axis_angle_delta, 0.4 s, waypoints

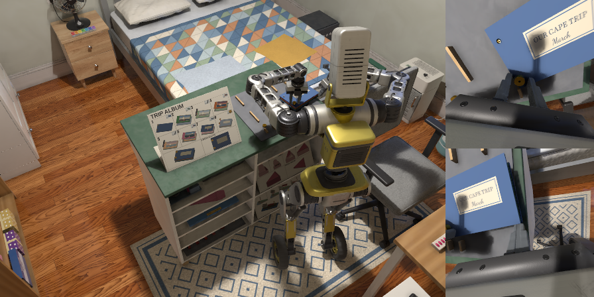R 517 -131 874, 21 28 -94, 48 -86 -15, 0. L 464 39 888, 0 0 -100, -17 -99 0, 33. Base. Camera -1004 633 2245, 66 -8 -75, -16 -99 -3

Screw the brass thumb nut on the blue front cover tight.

left position: -0.1 0.1 0.0; rotation: 0.00 0.00 1.00 50.4
base: 0.0 0.0 0.0
